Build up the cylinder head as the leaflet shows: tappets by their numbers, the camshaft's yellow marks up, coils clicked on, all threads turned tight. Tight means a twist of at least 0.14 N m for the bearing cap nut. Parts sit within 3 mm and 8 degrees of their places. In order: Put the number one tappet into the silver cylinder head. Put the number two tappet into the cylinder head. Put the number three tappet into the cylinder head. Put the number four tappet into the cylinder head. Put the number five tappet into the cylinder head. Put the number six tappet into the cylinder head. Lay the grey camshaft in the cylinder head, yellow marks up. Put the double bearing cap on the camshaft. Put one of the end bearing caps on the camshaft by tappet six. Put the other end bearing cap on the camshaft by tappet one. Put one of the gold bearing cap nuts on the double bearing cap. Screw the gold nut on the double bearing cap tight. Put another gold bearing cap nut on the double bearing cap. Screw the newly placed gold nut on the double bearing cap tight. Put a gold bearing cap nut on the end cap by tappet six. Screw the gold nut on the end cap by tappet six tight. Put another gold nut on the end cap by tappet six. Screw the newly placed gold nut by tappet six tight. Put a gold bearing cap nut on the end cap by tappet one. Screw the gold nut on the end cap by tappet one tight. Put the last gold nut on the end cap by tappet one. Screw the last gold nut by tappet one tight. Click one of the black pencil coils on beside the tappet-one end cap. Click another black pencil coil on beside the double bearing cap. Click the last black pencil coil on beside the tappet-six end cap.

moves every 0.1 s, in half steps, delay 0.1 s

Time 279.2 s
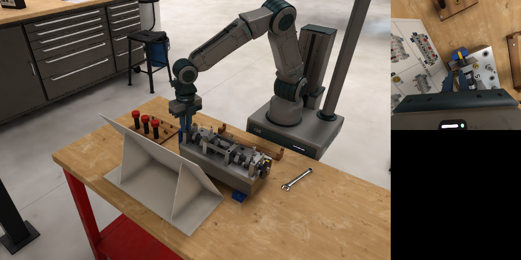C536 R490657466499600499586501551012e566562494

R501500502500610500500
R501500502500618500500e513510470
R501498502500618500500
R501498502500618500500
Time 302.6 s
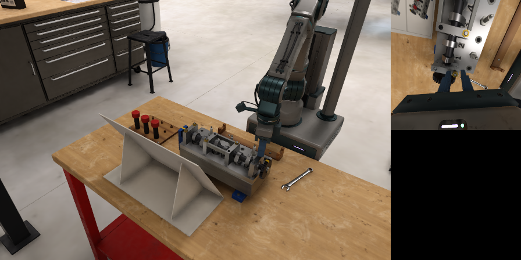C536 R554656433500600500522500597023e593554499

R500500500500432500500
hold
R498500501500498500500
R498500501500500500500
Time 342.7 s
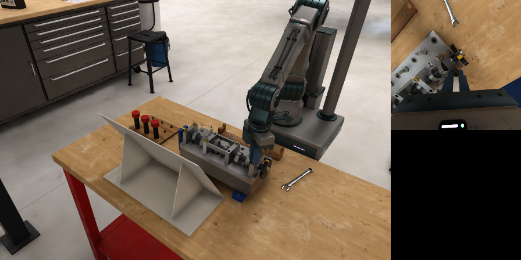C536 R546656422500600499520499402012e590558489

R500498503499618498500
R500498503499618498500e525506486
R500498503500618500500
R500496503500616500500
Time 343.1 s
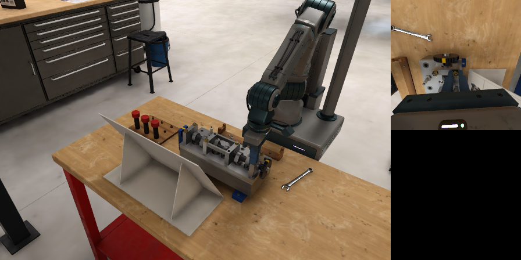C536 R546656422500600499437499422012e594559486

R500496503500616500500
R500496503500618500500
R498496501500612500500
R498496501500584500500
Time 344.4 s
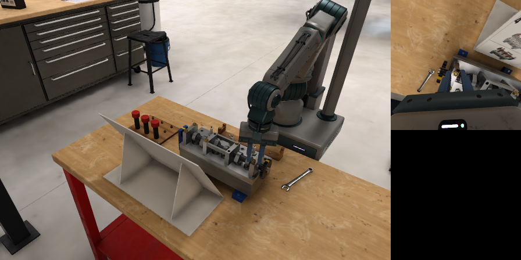C536 R546656423500600499401500510023e601561482

R500500500500386500500
R500500500501384502500
R500500500501382502500
R500500500500382500500
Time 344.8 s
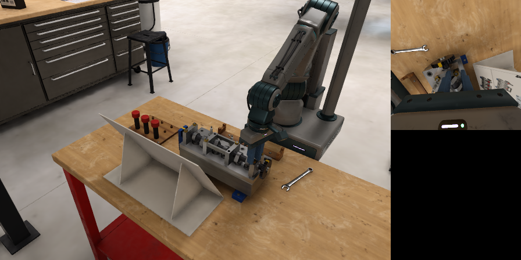C536 R546656423499600500427499432023e596559485

R500500500500382500500
R500500500502382499500
R500500500502382499500
R498500501500382500500
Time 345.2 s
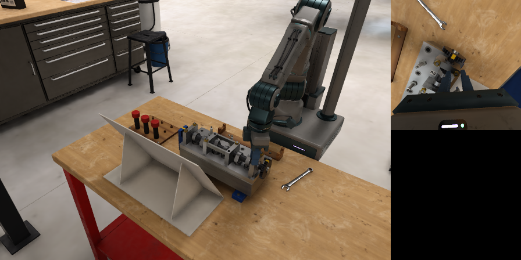C536 R546656422500600499508499400023e591558488

R500500500500382500500
R500500500500384500500
R500500500501384502500e490500504
R501500502501382502500
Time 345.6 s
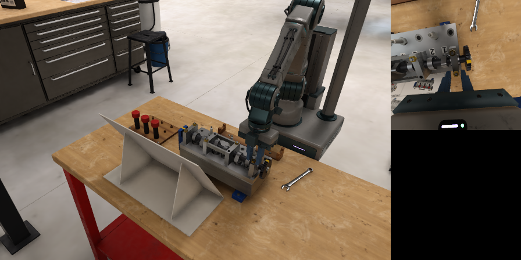C536 R546656422500600499582500443023e587558490

R502500499500382500500
R497500500502382499500
R498500501500382500500
R501500502500382500500
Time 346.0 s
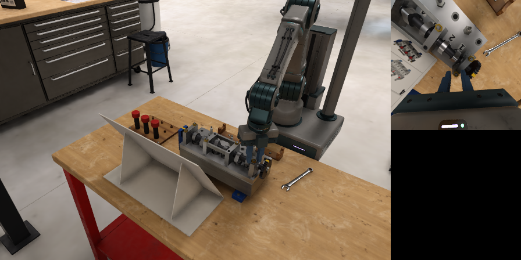C536 R546656422500600499596500528023e584558492

R500500500500382500500
R499500498500382500500
R500500500500382500500
R501500502500382500500
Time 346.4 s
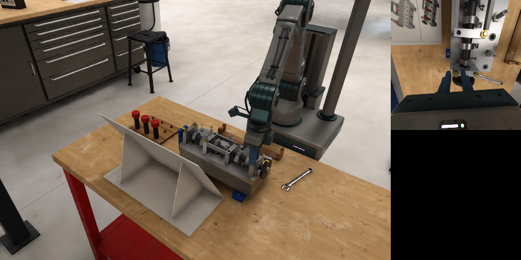C536 R546656422500600499539501592023e580558494

R500500500500390500477
R500500500500432500500
R501500502500476500500
hold
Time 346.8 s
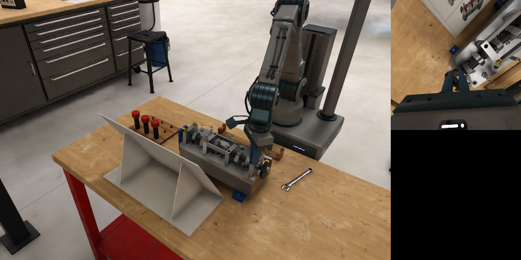C536 R546656422500600499476501597012e577558495

hold
hold
R500500503500530500500
R500500503500560500500
R500500503500586500500
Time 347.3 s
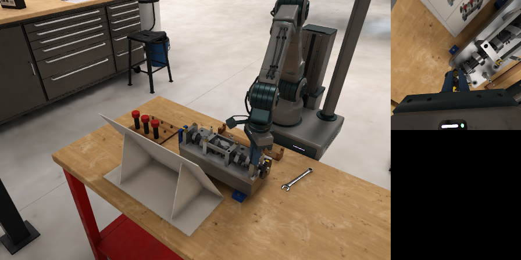C536 R546656422500600499478501598012e577558495

R500500503500606500500
R500500503500614500500e522500489
R500500503500614500500
R500500503500614500500
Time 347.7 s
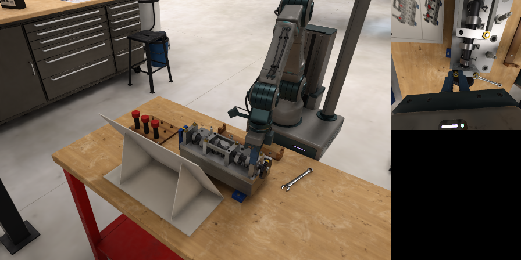C536 R546656422500600499553501585012e581558494

R500500503500614500500
R500500503500614500500
R500500503500616500500
R500500503500616500500
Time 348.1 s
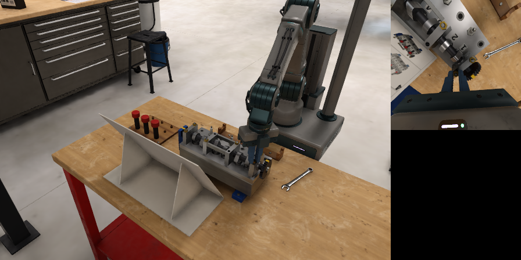C536 R546656422499600499599501516012e584558492

R500500503499614498500
R500500503499614498500
R500498503500614500500
R500498503502616499500
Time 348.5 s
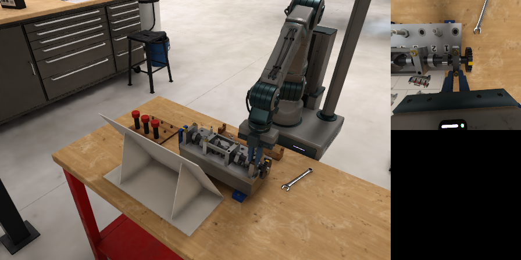C536 R546656422499600499577500437012e587558490

R500498503499616498500
R500498503500614500500
R500498503500614500500e524504485
R500498503500616500500
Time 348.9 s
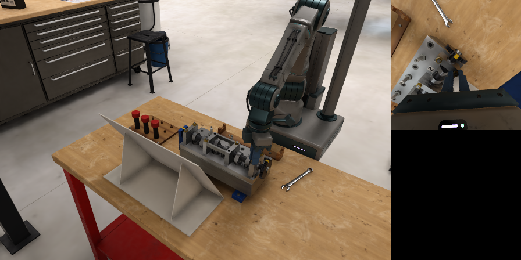C536 R546656422500600499503499400012e591558488

R500498503500614500500
R500498503499614498500
R500498503500616500500
R500498503500616500500
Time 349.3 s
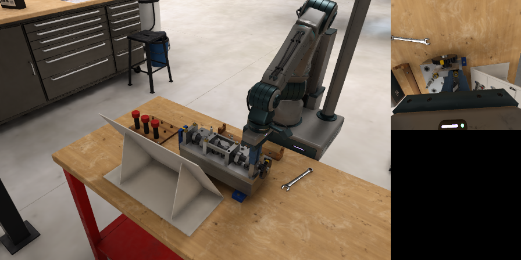C536 R546656422500600499435499424012e595559485

R500498503500614500500
R498498501500614500500
R498496501498608501500
R498496501498582501500
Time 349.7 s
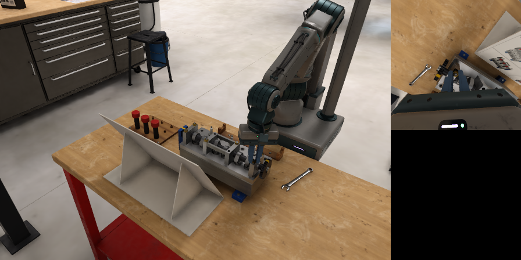C536 R546656422500600499400500510012e600561482

R498496501500550500511
R498496501500522500500
hold
hold
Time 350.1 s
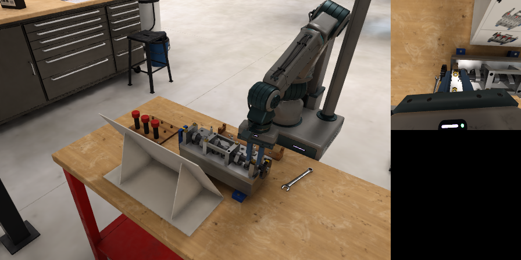C536 R546656422500600499413500550023e603562480

hold
hold
R501500502500460500500
R500500500500418500500
R498500501501394502500
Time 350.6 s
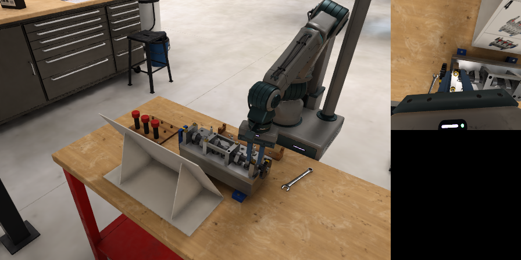C536 R546656422500600499408500540023e602561481

R500500500501386502500
R502500499500382500500
R500500500500382500500
R498500501502382499500
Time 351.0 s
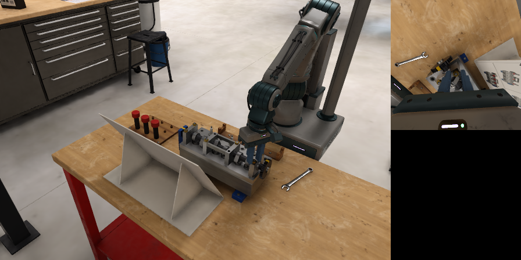C536 R546656422500600499409499458023e597560485

R501500502502382499500
R500502500500382500500
R500500500500384500500e488498508
R500500500500384500500
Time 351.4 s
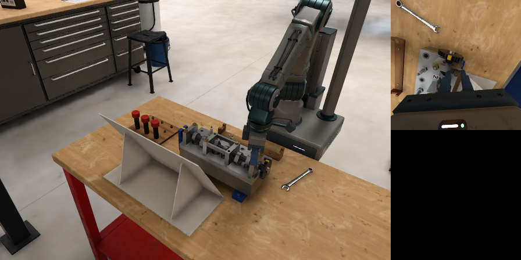C536 R546656422500600499475499403023e592559487

R500500500501382502500
R498500501501382502500
R500500500500382500500
R500500500502382499500
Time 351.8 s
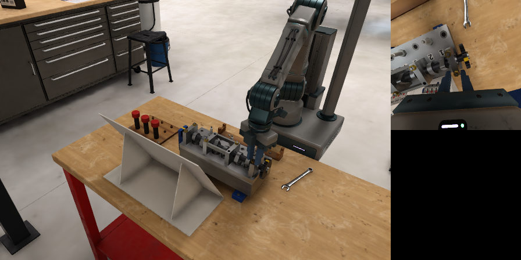C536 R546656423499600499568500427023e589558489

R500500500500382500500
R500500500500382500500
R501500502500382500500
R500500500501382502500
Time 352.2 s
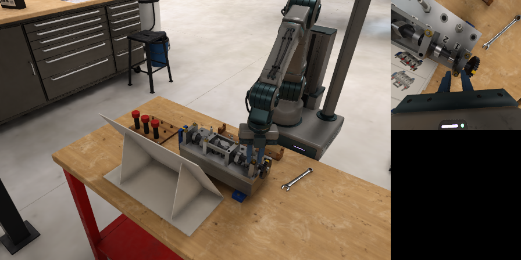C536 R546656423500600499600500507023e585558491

R500500500501382502500
R500500500500382500500
R500500500500382500500
R500500500500384500500
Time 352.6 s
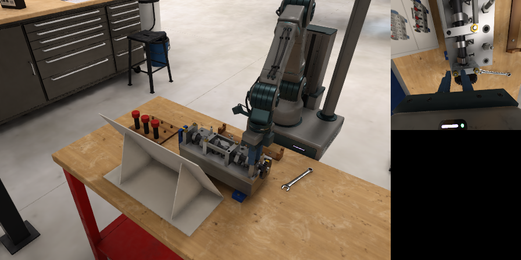C536 R546656423500600499557501582023e581558493

R500500500500392500477
R500500500500432500500e496500501
R498500501500474500500
hold
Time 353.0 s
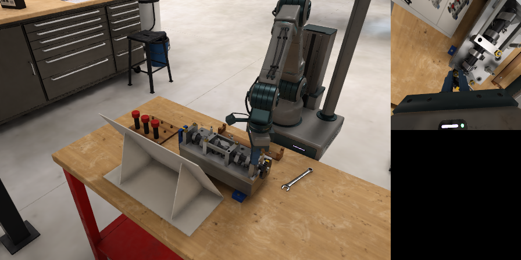C536 R546656422500600499497501600012e578558495

hold
hold
R498500501500530500500
R498500501500564500500
R498500501500590500500
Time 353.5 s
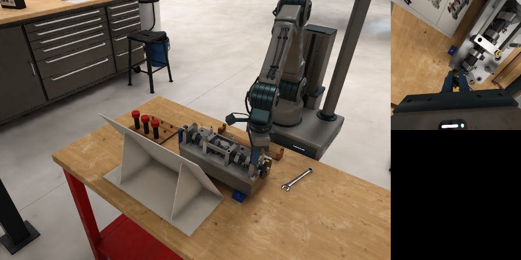C536 R546656422500600499505501600012e579558494

R500500503500608500500
R500500503500616500500
R500500503502618499500
R500500503502618499500
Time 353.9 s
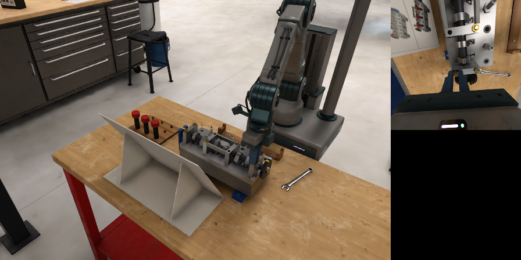C536 R546656422500600499565501576012e582558493

R500500503500618500500
R500500503500618500500
R500500503500620500500
R500500503500618500500
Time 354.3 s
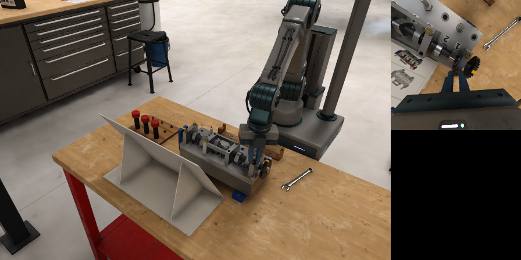C536 R546656422500600499599500487012e585558491

R500500503499618498500
R500500503499618498500
R500500503500618500500
R500500503500618500500e525504486
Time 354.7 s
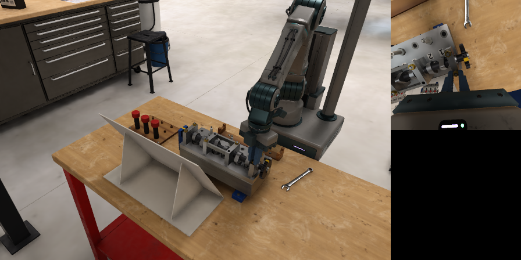C536 R546656422500600499552499415012e588558489

R500500503499618498500
R500498503500618500500
R501498502500618500500
R501498502500618500500
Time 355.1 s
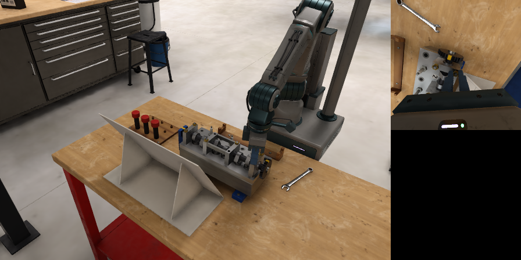C536 R546656422500600499467499406012e593559486

R501498502497618500500
R500498500497618500500
R498498501500618500500
R498498501500618500500
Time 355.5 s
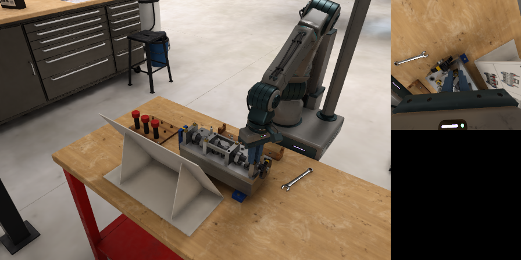C536 R546657422500600499410499456012e597560484

R498498501500612500500
R500498500500582500500
R500498500498550501511
R498496501498522501500
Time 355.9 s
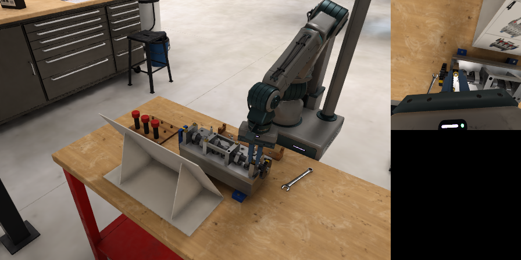C536 R546657422500600499407501538012e602562481

R498496501500506500500
R500500500
hold
hold
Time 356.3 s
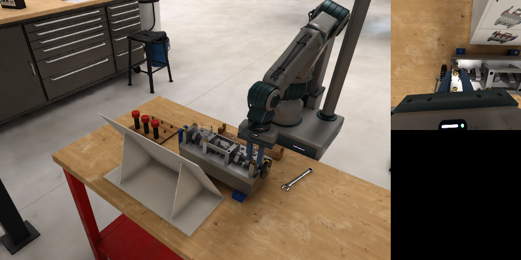C536 R546656423500600499414501552023e603562480

hold
R500500500501458502500
R500500500501414502500
R498500501500394500500
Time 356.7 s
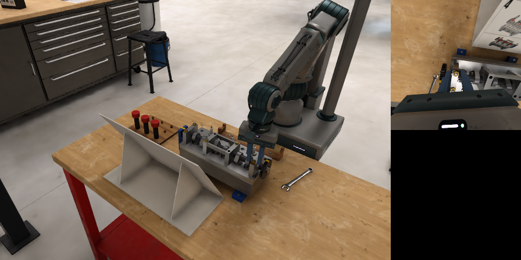C536 R546656422499600499405500532023e602562481

R498500501502386499500
R500500500500382500500
R500500500500382500500
R501500502500384500500
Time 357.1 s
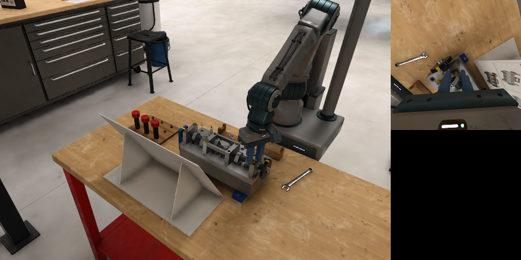C536 R546656422500600499414499449023e596560484

R500500500500384500500e485496508
R500500500501382502500
R500500500501382502500
R498500501502382499500
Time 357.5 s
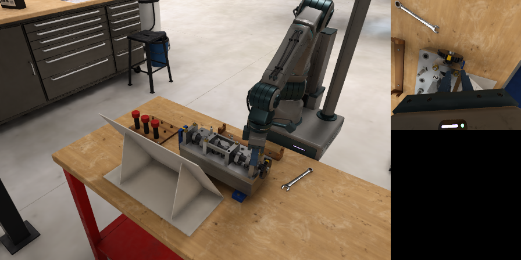C536 R546656422499600499485499401023e593559487

R500500500502382499500
R500500500500382500500
R500500500500382500500
R500500500500382500500
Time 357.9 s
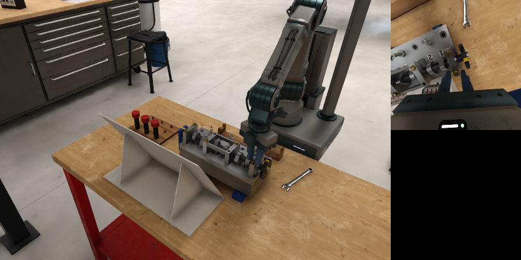C536 R546656423500600499568499426023e588558489

R500500500500382500500
R501500502501382502500
R500500500500382500500
R500500500500382500500
